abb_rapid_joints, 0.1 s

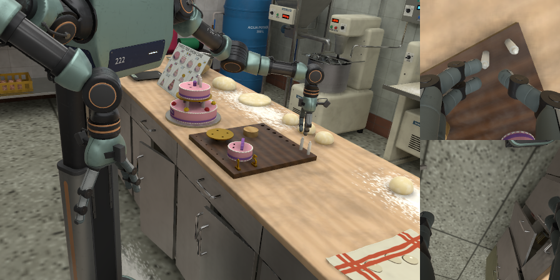R joints -28 119 130 -88 51 137, 359 -359 267, 0 0 -100, 0 100 0, 126, tips 0 -75 146, 12 74 147, -12 74 147. L joints 21 50 52 46 -85 92, 442 648 113, 1 0 -100, 50 -86 1, 18, tips 0 18 145, 12 -17 147, -12 -17 146. Torso joints 928. Base. Camera 881 -846 727, -46 78 -41, 84 53 6
T_ROB_R: MoveAbsJ [-27.7,118.7,130.4,-88.3,50.9,137.1], vmax, fine, tool0;
T_ROB_R: g_MoveTo 126.1;
T_ROB_R: Set_thumb [0.0,-74.9,145.6];
T_ROB_R: Set_index [11.5,73.7,146.7];
T_ROB_R: Set_middle [-11.5,73.7,146.7];
T_ROB_L: MoveAbsJ [21.0,49.9,52.5,46.0,-84.7,92.3], vmax, fine, tool0;
T_ROB_L: g_MoveTo 18.3;
T_ROB_L: Set_thumb [0.0,18.2,145.4];
T_ROB_L: Set_index [11.5,-17.2,146.7];
T_ROB_L: Set_middle [-11.5,-17.1,146.4];
Set_torso [927.9];
Set_base [0.0,0.0,0.0];

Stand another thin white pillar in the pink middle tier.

T_ROB_R: MoveAbsJ [-27.5,118.3,130.6,-88.6,51.3,137.2], vmax, fine, tool0;
T_ROB_L: MoveAbsJ [20.8,49.6,52.3,46.0,-84.2,92.2], vmax, fine, tool0;
T_ROB_L: Set_thumb [0.0,18.9,145.7];
T_ROB_L: Set_index [11.5,-16.9,146.7];
T_ROB_L: Set_middle [-11.5,-17.8,146.6];
Set_base [-0.1,-0.1,0.0];
